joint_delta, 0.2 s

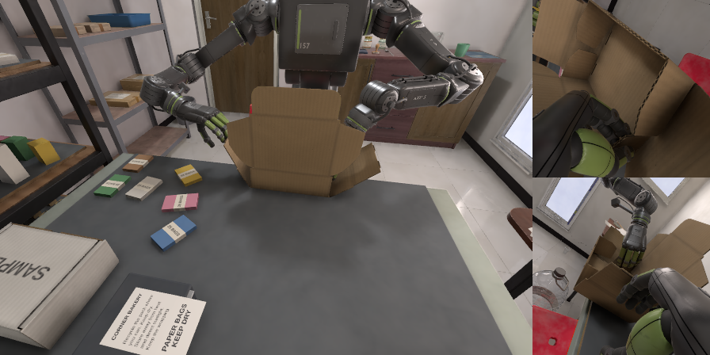R joints 35 52 -32 81 118 -79 -80, 459 -251 94, 4 40 -91, 5 91 41, 56, tips 15 11 124, 21 82 125, 4 82 125, -13 83 122, -28 85 109. L joints 58 36 -70 97 68 -57 -47, 508 77 47, 39 11 -91, 5 99 14, 0, tips 16 -39 124, 23 -51 124, 5 -51 125, -12 -50 121, -27 -48 109. Torso joints 380. Base. Camera 1048 18 437, -78 -17 -61, -21 98 -1

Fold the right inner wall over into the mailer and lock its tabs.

R555481459516473500542501t500500500i500500500m500499500r500500500l500500500 L499497498490505498496500t504473487i496515492m500506498r501502499l500500500 B500500500
